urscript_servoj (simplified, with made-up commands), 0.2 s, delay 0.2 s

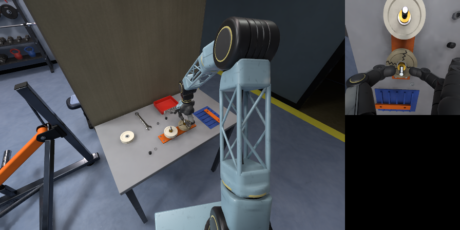R joints 9 34 11 106 -10 41 -17, 702 2 64, 0 0 -100, 90 43 0, 30, tips 0 -28 158, 30 123 159, 0 26 160, -30 124 157. Torso joints 483. Camera 22 191 789, 72 -11 -69, -15 -99 0
servoj([0.1504, 0.5952, 0.1979, 1.8532, -0.1686, 0.7128, -0.2970])
rq_move(204)
set_thumb([0.000, -0.028, 0.158])
set_index([0.030, 0.123, 0.159])
set_middle([0.000, 0.026, 0.160])
set_ring([-0.030, 0.124, 0.157])
set_torso([0.483])

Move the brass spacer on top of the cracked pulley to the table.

servoj([0.1473, 0.6080, 0.1939, 1.8566, -0.1728, 0.6948, -0.2935])
rq_move(205)
set_thumb([0.000, -0.028, 0.157])
set_index([0.030, 0.125, 0.157])
set_ring([-0.030, 0.125, 0.156])
